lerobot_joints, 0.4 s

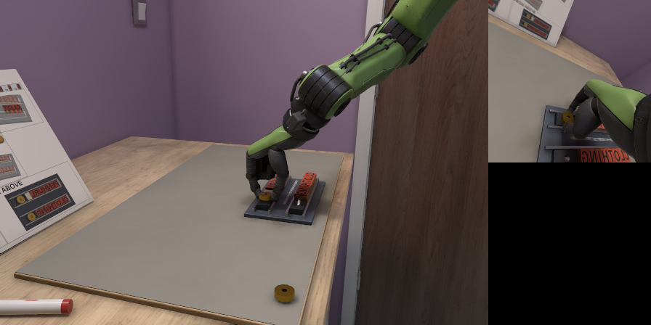R joints -31 43 115 -80 97, 279 -431 43, 0 2 -100, 29 -96 -2, 8, tips 12 30 124, 16 63 125, 7 43 67, -10 40 59. Torso joints 887. Base. Camera 711 135 320, -53 -79 -29, -83 56 0
{"j1.pos": -30.7, "j2.pos": 42.8, "j3.pos": 114.5, "j4.pos": -80.3, "j5.pos": 97.2, "grip.pos": 9, "thumb_x.pos": 11.7, "thumb_y.pos": 30.2, "thumb_z.pos": 123.5, "index_x.pos": 15.7, "index_y.pos": 63.3, "index_z.pos": 125.0, "middle_x.pos": 6.6, "middle_y.pos": 43.5, "middle_z.pos": 67.2, "ring_x.pos": -9.8, "ring_y.pos": 40.2, "ring_z.pos": 59.2, "t1.pos": 887.0, "forward.pos": 0.0, "left.pos": 0.0, "turn_left.pos": 0.0}

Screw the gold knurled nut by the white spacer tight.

{"j1.pos": -24.1, "j2.pos": 38.5, "j3.pos": 112.3, "j4.pos": -92.9, "j5.pos": 104.2, "grip.pos": 10, "thumb_x.pos": 11.6, "thumb_y.pos": 28.4, "thumb_z.pos": 123.7, "index_x.pos": 14.8, "index_y.pos": 65.6, "index_z.pos": 125.3, "middle_x.pos": 6.6, "middle_y.pos": 43.5, "middle_z.pos": 68.2, "ring_x.pos": -9.8, "ring_y.pos": 40.3, "ring_z.pos": 60.5, "t1.pos": 887.0, "forward.pos": 0.0, "left.pos": 0.0, "turn_left.pos": 0.0}
